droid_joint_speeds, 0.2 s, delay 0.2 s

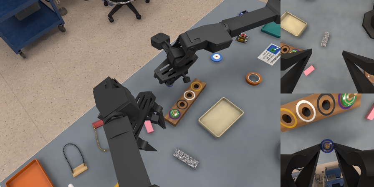R joints 57 50 40 -11 79 72, 427 17 938, 27 6 -96, 24 96 12, 28. L joints 31 16 90 20 96 45, 328 223 1000, -48 -11 -87, -26 97 2, 66. Camera 175 365 1541, 42 -35 -84, -78 -61 -14

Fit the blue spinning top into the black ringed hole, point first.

[-0.06, -0.17, 0.32, 0.45, -0.20, 0.95, 0.73, 0.00, 0.00, 0.00, 0.00, 0.00, 0.00, 0.00]
